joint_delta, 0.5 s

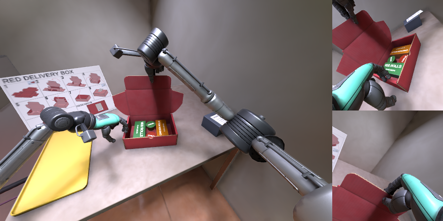R joints 83 14 -49 91 17 -94 50, 654 -45 1101, 37 -4 -93, 92 -11 38, 0, tips 16 39 124, 24 50 125, 7 51 125, -10 42 56, -22 41 51. L joints 41 41 -27 115 58 -71 -3, 524 116 903, 13 -12 -99, -70 70 -17, 44, tips 15 -17 124, 24 -77 125, 6 -76 125, -10 -40 66, -22 -39 60. Torso joints 207. Base. Head -10 26. Camera 163 -16 1272, 80 -16 -58, -17 -98 3

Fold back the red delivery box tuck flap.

R434575414642308585611501t505538478i493480490m498482489r500500500l500500500 L504494488483498492496505t500500500i500501500m500490504r500500500l500500500 T499 B500500500 E501501
